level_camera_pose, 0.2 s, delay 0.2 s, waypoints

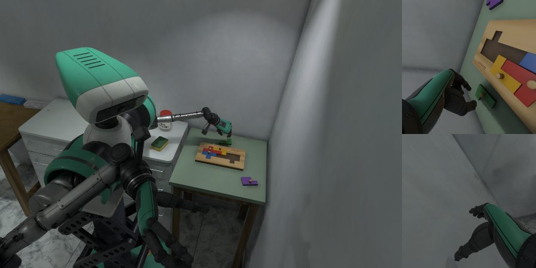R 26 446 291, 93 23 -28, -27 -8 -96, 96, tips 15 -12 123, 21 106 124, 4 106 125, -13 107 122, -28 104 102. L 230 1019 1341, 17 86 48, -94 -1 35, 15, tips 14 -26 125, 15 -68 125, 7 -43 73, -10 -40 65, -22 -39 59. Base. Camera 1097, 5 61 79, 100 -8 0
R507611323593523472473492404096t500500500i500500500m500500500r500500500l500500500 L557755585517586548406499535015t500500500i500500500m500500500r500500500l500500500 B500500500

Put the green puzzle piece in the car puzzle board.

R506611323593524472473492404096 L560760588524586546412500548015r500500501 B500500499
